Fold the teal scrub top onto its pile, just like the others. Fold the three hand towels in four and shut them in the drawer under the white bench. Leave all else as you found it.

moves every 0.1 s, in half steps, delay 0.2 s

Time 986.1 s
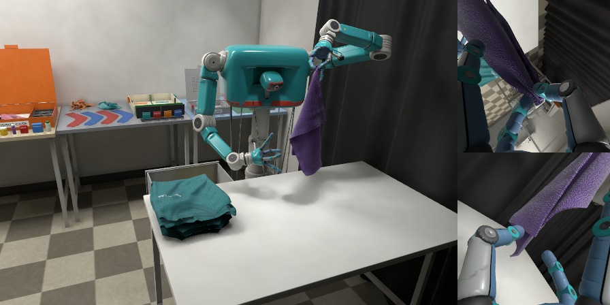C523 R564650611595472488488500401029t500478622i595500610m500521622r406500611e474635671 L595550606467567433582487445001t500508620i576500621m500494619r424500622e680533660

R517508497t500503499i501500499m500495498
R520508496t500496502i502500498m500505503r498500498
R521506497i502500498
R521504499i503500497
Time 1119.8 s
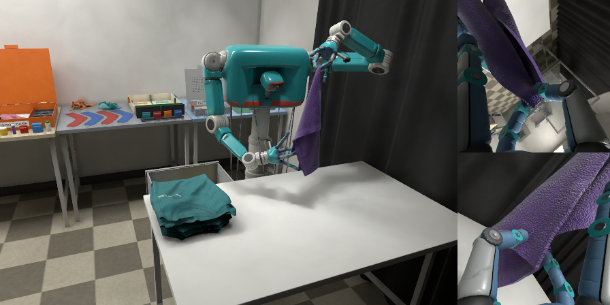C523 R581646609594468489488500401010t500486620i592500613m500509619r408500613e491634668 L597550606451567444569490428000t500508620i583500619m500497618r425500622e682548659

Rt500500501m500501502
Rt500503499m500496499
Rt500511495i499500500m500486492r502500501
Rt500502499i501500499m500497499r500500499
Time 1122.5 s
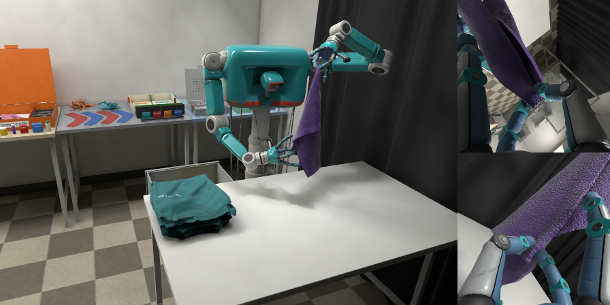C523 R581646609594468489488500401000t500493620i575500622m500505619r425500622e491633667 L597550606452567444570491429000t500508620i583500619m500497618r425500622e683548659

R485492490502494505500 L519504503506482506500
R483490486501492507500 L523506503508476507500
R482490483500490509500 L527508505510472507500
R484488484500490509500 L528510506511470508500
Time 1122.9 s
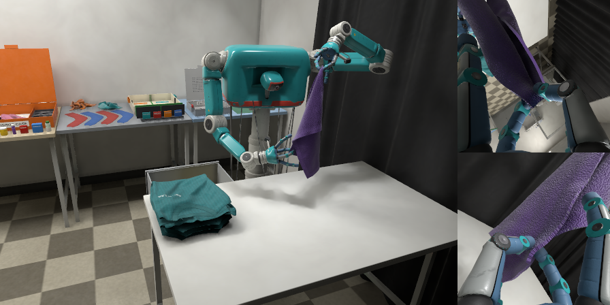C523 R578644606596472493493500400000t500493620i575500622m500505619r425500622e487633664 L602552607458568440581498441000t500508620i583500619m500497618r425500622e684548661

R483488486500490509500 L528512506511470508500
R481490485500488509500 L528512506511470508500
R481488485499488511500 L528512506511468508500
R484488484499486515500 L527512505511468508500
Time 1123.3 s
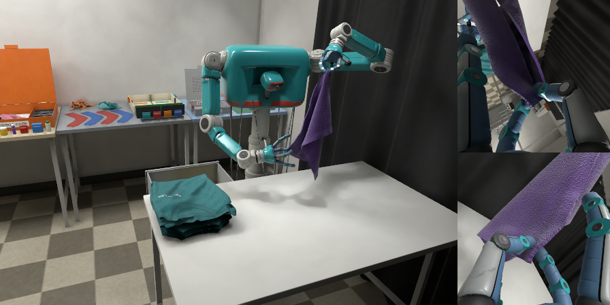C523 R574643603598478500500500400000t500493620i575500622m500505619r425500622e482631658 L607554608466570437590507458000t500508620i583500619m500497618r425500622e687547665

R484486484499484518500 L527514505511470508500
R484484484498482520500 L527516505511470508500
R484484487496482520500 L526516507511470508500
R487484486497482519500 L526516507510470507500
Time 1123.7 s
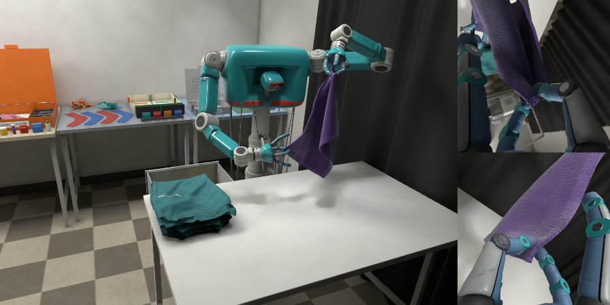C523 R571641599599491512512500401000t500493620i575500622m500505619r425500622e477626649 L614558608476573437597516481000t500508620i583500619m500497618r425500622e688547668

R488484489497482519500 L526518507510470507500
R488484489496484520500 L526518507511468508500
R488484489497486521500e482464458 L526518507511470508500
R490484490497488521500e484464459 L525520509511470508500
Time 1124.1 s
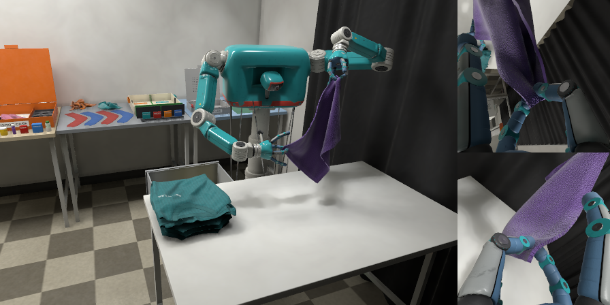C523 R568638597597506524524499403000t500493620i575500622m500505619r425500622e473619639 L619563610485577438597522505000t500508620i583500619m500497618r425500622e689547669

R490484490495490522500e485464465 L525522509511470508500
R491484491493490521500 L525522509511468508500
R490484493495490522500 L525522509511468508500
R492484493496492520500 L523522508511472506500m500522482
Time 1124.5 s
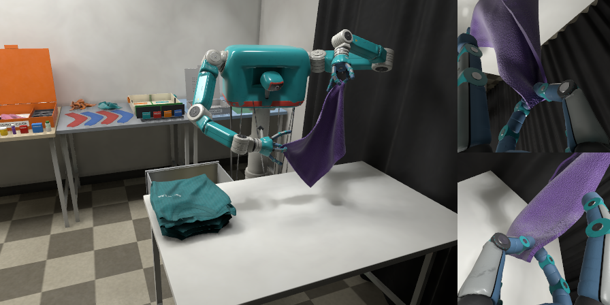C523 R566635594592524532533501406000t500493620i575500622m500505619r425500622e470612631 L626569611495582443591528532000t500508620i583500619m500497618r425500622e690548671

R494486494495492518500 L519520508511476506500
R495488497497494514500 L514514508508480507500
R496490498499496511500 L511510506504486505500
R498494499499498506500 L507504504502492501500
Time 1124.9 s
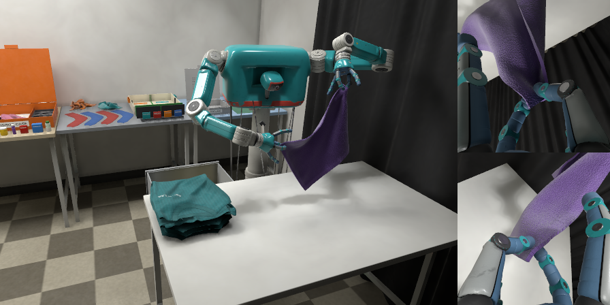C523 R564634593587535536537503407000t500493620i575500622m500505619r425500622e470606626 L629573612500585448583529547000t500508620i583500619m500497618r425500622e691549672

hold
hold
hold
hold
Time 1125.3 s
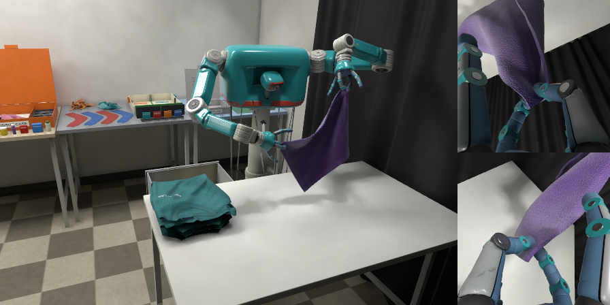C523 R564633592585538536538504407000t500493620i575500622m500505619r425500622e470604625 L630574613501586448581529550000t500508620i583500619m500497618r425500622e691549672

hold
L498496504
hold
hold
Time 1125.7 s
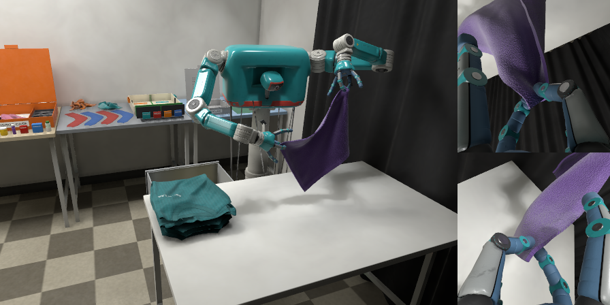C523 R564633592585537536538504407000t500493620i575500622m500505619r425500622e470604625 L630574613501586448582529550000t500508620i583500619m500497618r425500622e691549672

hold
hold
hold
hold
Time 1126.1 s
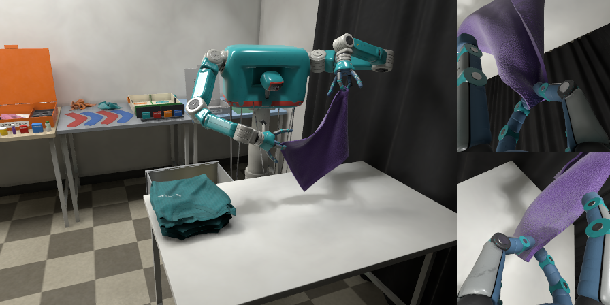C523 R564633592585537536538504407000t500493620i575500622m500505619r425500622e470604625 L630574613501586448582529550000t500508620i583500619m500497618r425500622e691549672

hold
hold
hold
hold
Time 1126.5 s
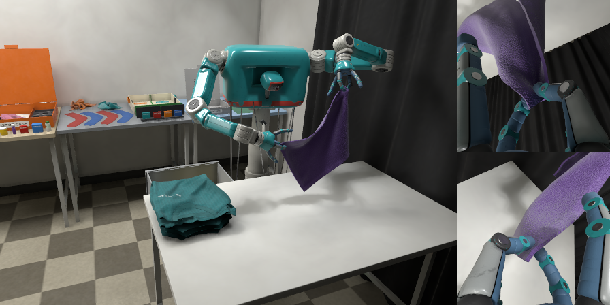C523 R564633592585537536538504407000t500493620i575500622m500505619r425500622e470604625 L630574613501586448582529550000t500508620i583500619m500497618r425500622e691549672

hold
hold
hold
hold
